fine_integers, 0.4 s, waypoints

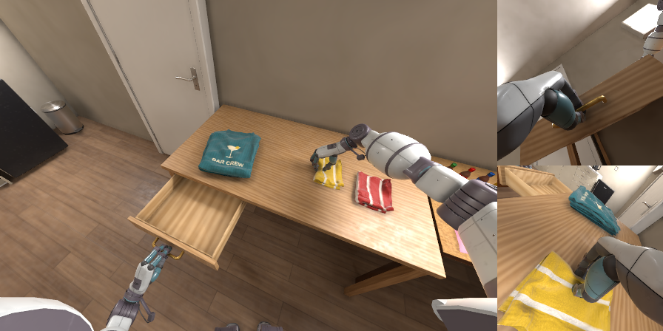R 731 -375 821, -1 0 -100, 29 96 0, 18, tips 22 34 153, 30 73 155, 6 72 155. L 349 351 717, 88 -40 -25, -23 10 -97, 0, tips 21 -49 152, 28 -62 153, 7 -59 151. Base. Head 0 49. Camera 105 1 1546, 66 0 -75, 0 -100 0
73111,-37465,82099,-4575,-31025,59,1788,2208,3397,15267,2971,7262,15534,568,7188,15484,34851,35113,71705,-11211,17391,-13475,0,2091,-4907,15228,2825,-6164,15288,660,-5870,15118,0,0,0,9,8484

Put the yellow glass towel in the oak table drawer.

72920,-37961,81540,-4556,-31022,-12,123,2179,3248,15303,2980,6094,15407,559,6363,15408,34733,35290,71905,-11218,17440,-13424,32,2468,-7713,14018,2896,-4735,14636,692,-5687,14979,-3,-5,-6,9,8478
